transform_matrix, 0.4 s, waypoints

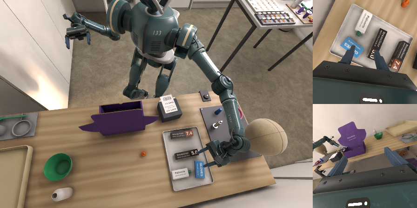R 293 -356 201, 79 61 -7, 60 -79 -14, 110. L 576 534 91, 37 -34 -87, -68 -73 0, 56. Base. Camera 771 287 853, -44 -10 -89, -40 91 9
right matrix: 0.139 0.600 0.788 0.293 -0.066 -0.788 0.612 -0.356 0.988 -0.137 -0.069 0.201; gripper: 0.110
left matrix: 0.637 -0.678 0.366 0.576 -0.587 -0.735 -0.339 0.534 0.499 0.001 -0.866 0.091; gripper: 0.056
base: 0.000 0.000 0.000

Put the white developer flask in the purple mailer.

right matrix: 0.139 0.600 0.788 0.294 -0.066 -0.788 0.612 -0.356 0.988 -0.137 -0.070 0.201
left matrix: 0.637 -0.678 0.367 0.576 -0.587 -0.735 -0.339 0.535 0.500 0.001 -0.866 0.091
base: -0.006 0.058 -0.158
